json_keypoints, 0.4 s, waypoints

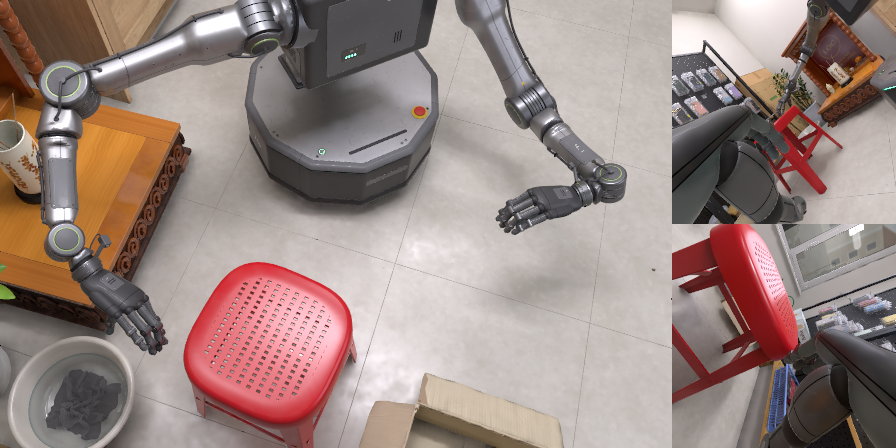R 516 -777 391, 55 -21 -81, 66 70 26, 114, tips 18 -13 147, 25 124 148, 5 125 149, -15 125 145, -33 123 122. L 630 152 339, -2 -64 -77, 23 74 -63, 62, tips 18 -15 148, 25 -96 149, 5 -96 149, -15 -96 145, -33 -98 130. Camera 1066 -604 1685, -41 23 -88, 45 89 3
{"right": {"points": [450.6, -751.4, 488.2, 472.0, -824.0, 373.4, 560.5, -729.4, 408.5], "thumb": [17.8, -12.7, 147.0], "index": [25.1, 124.1, 148.4], "middle": [4.7, 124.7, 149.1], "ring": [-14.9, 125.1, 144.7], "little": [-33.4, 123.0, 122.4]}, "left": {"points": [632.9, 229.0, 431.5, 639.4, 182.7, 313.5, 620.6, 121.4, 365.3], "thumb": [18.2, -15.4, 148.1], "index": [24.9, -95.5, 149.2], "middle": [4.9, -95.8, 149.1], "ring": [-14.8, -96.5, 144.7], "little": [-32.9, -98.3, 130.0]}}

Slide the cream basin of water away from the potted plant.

{"right": {"points": [451.3, -750.8, 459.5, 471.6, -823.7, 344.7, 560.4, -729.0, 378.6], "thumb": [17.7, -12.6, 147.0]}, "left": {"points": [633.0, 229.0, 402.3, 639.6, 182.7, 284.3, 620.7, 121.4, 336.1], "thumb": [18.3, -15.4, 148.1], "index": [24.9, -96.4, 149.4], "ring": [-14.8, -96.8, 144.6]}}
